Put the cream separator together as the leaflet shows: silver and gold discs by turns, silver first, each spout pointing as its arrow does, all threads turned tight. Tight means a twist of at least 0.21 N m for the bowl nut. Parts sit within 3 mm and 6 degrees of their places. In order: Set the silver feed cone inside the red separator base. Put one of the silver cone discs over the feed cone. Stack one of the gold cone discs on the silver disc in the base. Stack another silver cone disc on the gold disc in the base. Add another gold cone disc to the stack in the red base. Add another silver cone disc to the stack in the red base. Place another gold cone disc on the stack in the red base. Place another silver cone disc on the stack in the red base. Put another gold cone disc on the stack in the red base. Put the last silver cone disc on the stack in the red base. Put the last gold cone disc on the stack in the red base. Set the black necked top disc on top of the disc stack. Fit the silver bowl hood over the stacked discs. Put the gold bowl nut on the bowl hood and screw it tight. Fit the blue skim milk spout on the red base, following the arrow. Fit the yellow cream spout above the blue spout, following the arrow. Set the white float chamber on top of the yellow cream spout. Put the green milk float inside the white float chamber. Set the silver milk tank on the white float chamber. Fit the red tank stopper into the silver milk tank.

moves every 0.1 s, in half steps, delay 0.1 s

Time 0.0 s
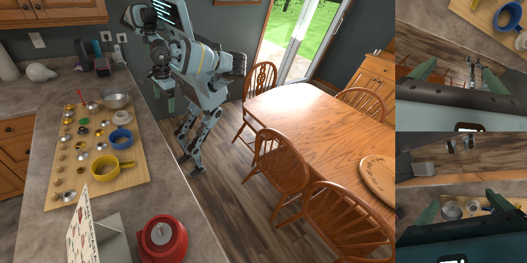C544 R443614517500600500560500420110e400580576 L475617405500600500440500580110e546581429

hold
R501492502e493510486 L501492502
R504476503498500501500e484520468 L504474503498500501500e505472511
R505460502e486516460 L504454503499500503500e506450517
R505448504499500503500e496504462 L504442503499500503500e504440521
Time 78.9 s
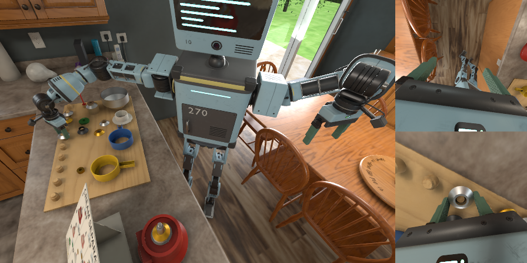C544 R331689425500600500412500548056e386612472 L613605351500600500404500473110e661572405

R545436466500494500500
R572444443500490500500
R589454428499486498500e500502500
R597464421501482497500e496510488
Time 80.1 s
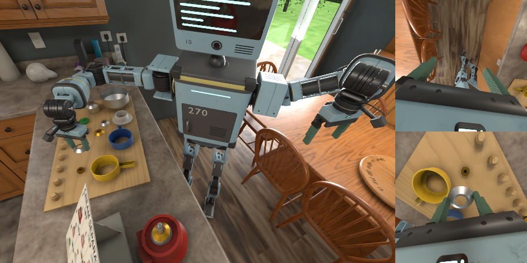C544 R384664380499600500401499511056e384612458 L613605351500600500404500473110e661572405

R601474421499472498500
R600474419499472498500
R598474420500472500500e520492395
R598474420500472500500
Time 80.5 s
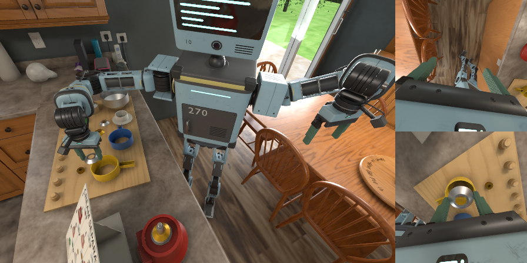C544 R406658362500600500401500489056e385613437 L613605351500600500404500473110e661572405

R598476420500472500500
R600476419500472500500
R601480421500474500500
R600482419498474501500
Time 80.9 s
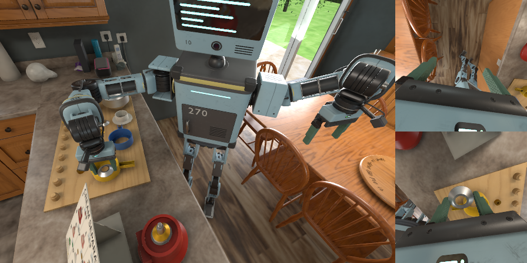C544 R427653344500600501405500469056e393611414 L613605351500600500404500473110e661573405

R600482419498474501500
R598482420500476500500
R598484420499476498500
R600484419497478499500
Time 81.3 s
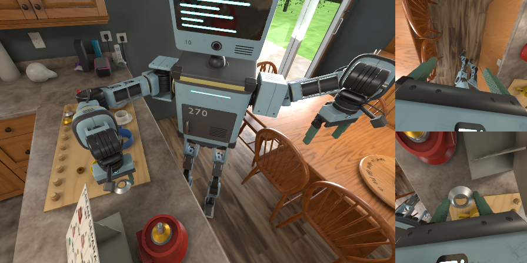C544 R448649325500600501413500451056e409609392 L613605351500600500404500473110e661573405

R601484421498480501500
R600484419498480501500
R592488426498484501500
R579492435498488501500
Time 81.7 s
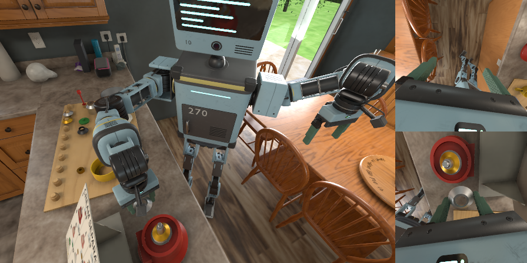C544 R467646310500600501420500440056e433605376 L613605351500600500404500473110e661573405

R561500448497492499500
R537512467497496499500
R516518483498498501500
R505514493
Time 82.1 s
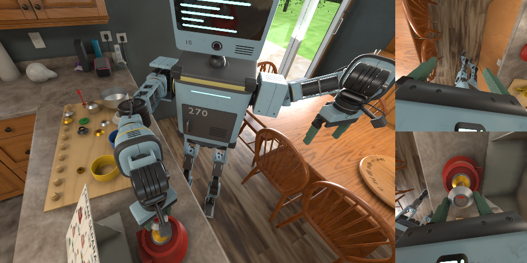C544 R481647298500600500425500434056e455603370 L613605351500600500404500473110e661573405

R503506496
hold
R500500500
hold
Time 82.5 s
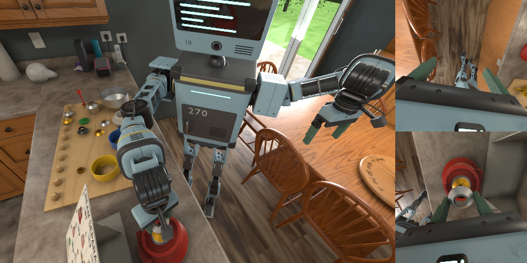C544 R482648297500600500425500434056e457604369 L613605351500600500404500473110e661573405

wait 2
R501510502
R501522502
R499528503
R500530500
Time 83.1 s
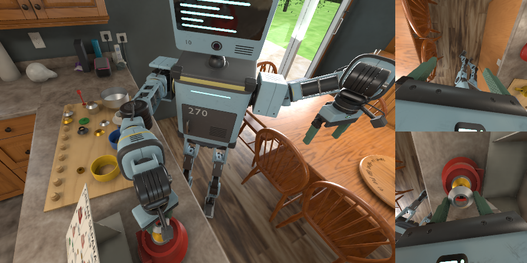C544 R482650298500600500425500434056e456605369 L613605351500600500404500473110e661573405

R500538500
R500546500500498500500
R499550498
R499548498
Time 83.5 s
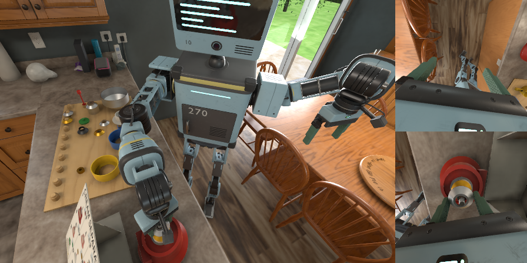C544 R482659298500600500425500434056e454610369 L613605351500600500404500473110e661573405

R500540500
R500526500
R500512500
hold
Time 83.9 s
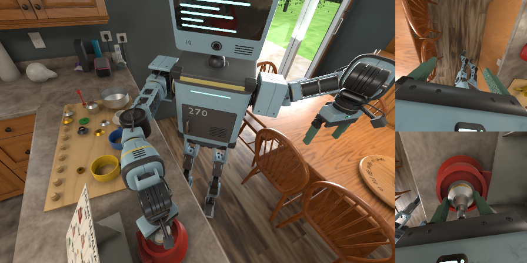C544 R482667298500600500425500433056e454614369 L613605351500600500404500473110e661573405

hold
R500500500500500500512
hold
hold
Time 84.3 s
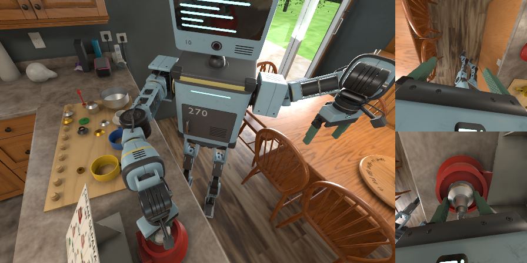C544 R482667298500600500425500433058e454614369 L613605351500600500404500473110e661573405

hold
R500488500
R500468500
R493454508500502500500
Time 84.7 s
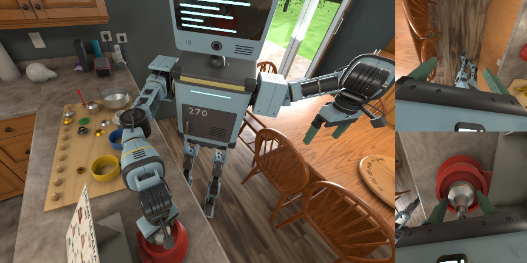C544 R482667298500600500425500433068e454614369 L613605351500600500404500473110e661573405

R478450523
R454460542500504500500
R432476560502508499500
R418490573501510497500
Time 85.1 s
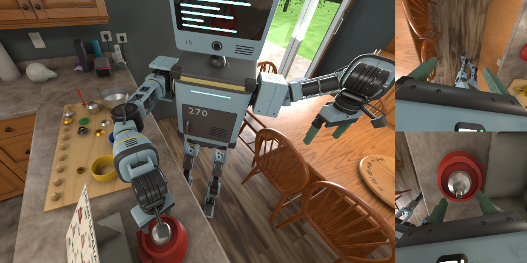C544 R477657303499600499424499435068e444609371 L613605351500600500404500473110e661573405

R410500582502510499500
R405508587502512499500
R403512590502514499500
R403514590502514499500e399506588
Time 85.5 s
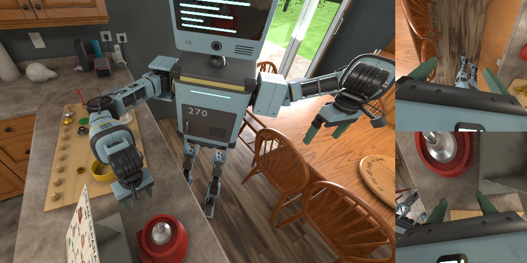C544 R458656320500600499419500441068e418611384 L613605351500600500404500473110e661573405

R403514590502516499500
R402514589502516499503
R402514589502518499500
R402512589502518499500
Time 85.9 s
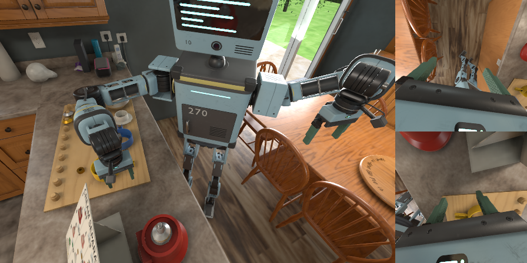C544 R438659340500600499413500451068e398613405 L613605351500600500404500473110e661573405

R402512589500518500500
R403514588501518502500
R404512590503520501500
R403512588502520499500
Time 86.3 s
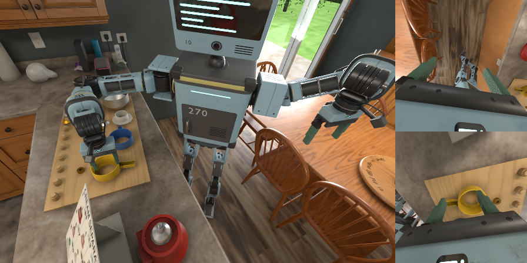C544 R419661357500600499408500462071e387614430 L613605351500600500404500473110e661573405

R402512589500518500500
R402512589500518500500
R403512588500520500500
R403512588500520500500
